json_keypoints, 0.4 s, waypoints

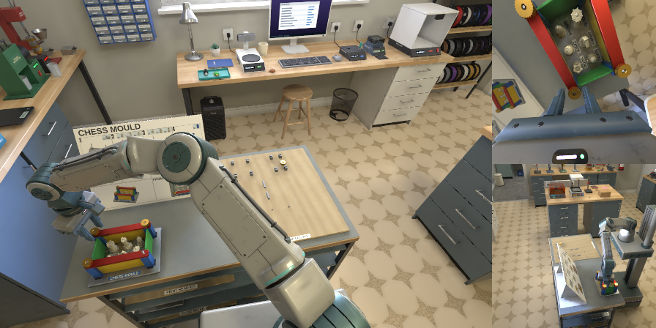R 434 531 99, 0 0 -100, -95 32 0, 35. Base. Camera 4 138 747, 70 -10 -71, -15 -99 0
{"arm": {"points": [433.7, 530.5, 218.8, 460.1, 521.9, 98.8, 408.1, 539.3, 98.7]}, "base": [0.0, 0.0, 0.000]}

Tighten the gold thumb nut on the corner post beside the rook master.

{"arm": {"points": [433.6, 530.7, 218.8, 443.7, 527.6, 98.8, 424.6, 533.7, 98.8]}, "base": [-0.1, 0.1, 0.000]}
